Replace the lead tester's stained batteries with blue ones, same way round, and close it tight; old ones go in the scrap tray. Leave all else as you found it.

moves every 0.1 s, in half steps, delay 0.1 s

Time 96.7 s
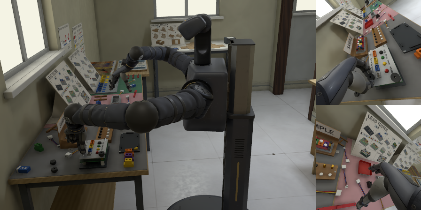C521 R444626644500600499408500540096t515488623i521606624m504606625r487607622l472604602e510593701 L418650521500600500536500407017t516469624i523436625m506438624r490457556l478458551e486587450

L500498500
hold
hold
L500478500500508500500
L499460498500522500500
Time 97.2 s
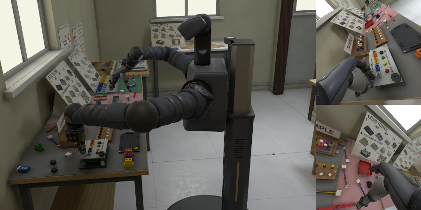C521 R444626644500600499408500540096t515488623i521606624m504606625r487607622l472604602e510593701 L418650521500600500535500406018t516469624i523436626m506438625r490457556l478458551e486587450

L494470499500548500500
L492490499500576500500
L489500499500594500500t501492498i500507498m500502499
L487502497500602500500t501491498e425498572
L489500499500606500500t501490497i499508497
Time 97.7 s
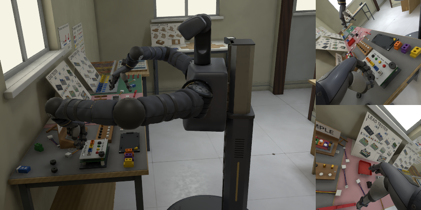C521 R444626644500600500408500540096t515488623i521606624m504606625r487607622l472604602e510593701 L416644520500600500473500404017t516469624i524436626m506438625r490457556l478458551e476588457

L489500499497608500500
L489502499497606500500t502489497i498509497m500503499
L487500497497606500500
L489500496498606501500
L490500498498606501500e471478572
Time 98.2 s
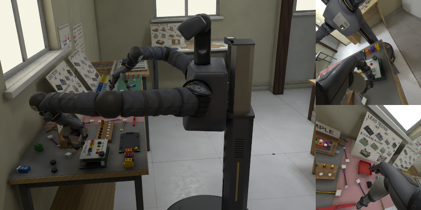C521 R444626644500600500408500540096t515488623i521606624m504606625r487607622l472604602e510592701 L413644520500600501404500472017t515469624i524437625m507438625r490457556l478458551e458588480

L487500497496606501500e484462565
L486498496496606501500e492464548
L482500494498608501500e497472528
L472500492498608501500e503474513
L463500489497606503500e505476503
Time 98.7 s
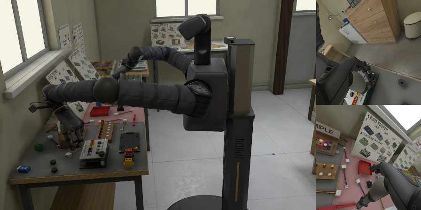C521 R444626644500600499408500540096t515488623i521606624m504606625r487607622l472604602e510593701 L409644519500600501425499566017t515469624i524437625m507438625r490457556l478458551e454581494

L454500488497606503500e509476492
L449498488498606501500
L449498488500606503500
L450500487500608503500
L450502487500608503500
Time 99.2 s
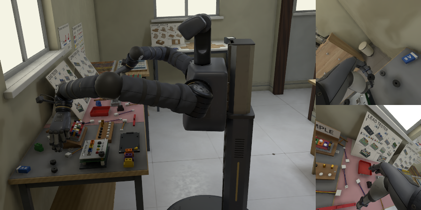C521 R444626644500600499408500540096t515488623i521606624m504606625r487607622l472604602e510592701 L397644516501600500515500599017t515469624i524437625m507438625r490457556l478458551e457576490

L451506488501602502500
L456520490501592502500
L471546493500560503500
L486570496501526504500
L496572501503508503500
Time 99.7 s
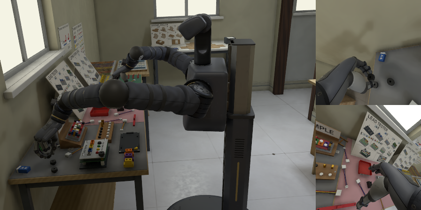C521 R444626643500600499408500540096t515488623i521606624m504606625r487607622l472604602e510592701 L386651513501600499579500562017t515469624i524437625m507438625r490457556l478458551e463579476

L500556500501502502500t502491498i499508498
L502540499t502493498m499502499
L500528500t501495499i499505499m500501500e496522498
L500516500t500498500i500502500e497518497
L500504500500498500500t500500499i500499500m501499500
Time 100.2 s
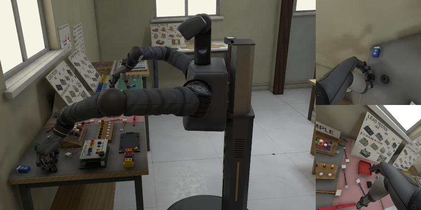C521 R444626644500600499408500540096t515488623i521606624m504606625r487607622l472604602e510592701 L386664514500600500580500560018t515470624i524437625m506438625r490457556l478458551e461586476

Lt500501500i500498500m500497500
L500500500t500502500i500496500m500496500
Lt500503500m500496500
Lm500496500r500500501l500500501
L500496500r500500503l500502503
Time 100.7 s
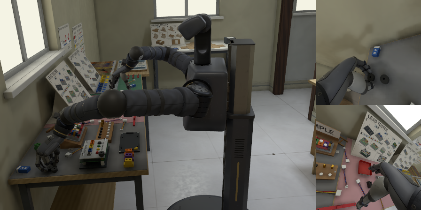C521 R444626644500600499408500540096t515488623i521606624m504606625r487607622l472604602e510592701 L386664513500600500579500561025t515473624i524433626m507434625r490457556l478458551e461587476

L500476500t500501500r500501503l501503504
L502450499r500502507l500501504
L503426500l500500503
L511416501500506500500r500500504l500500503
L546432506500526500500r500500502
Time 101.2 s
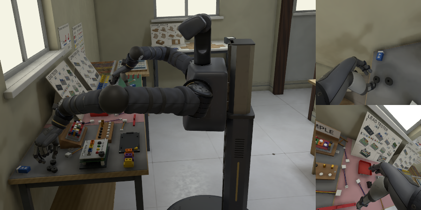C521 R444626644500600499408500540096t515488623i521606624m504606625r487607622l472604602e510592701 L386652514500600500580500560027t515474624i524432626m507432625r490460564l478460556e463583475

L584460508500546500500r500500502l500500502
L606482509500558500500
L614494510502564499500e582514414
L615500512500566497500l501501501e584520423
L614502513499564498500
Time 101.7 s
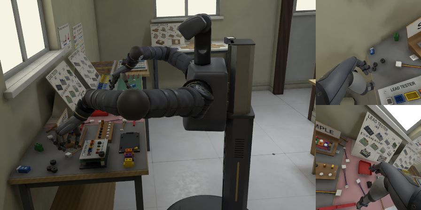C521 R444626644500600499408500540096t515488623i521606624m504606625r487607622l472604602e510592701 L411644516499600500599501517027t515474624i524432626m507432625r490459566l478460559e479580456

L604502513500558500500
L590502509502552499500
L570504507500542497500
L552506507500530497500
L527504504502516499500
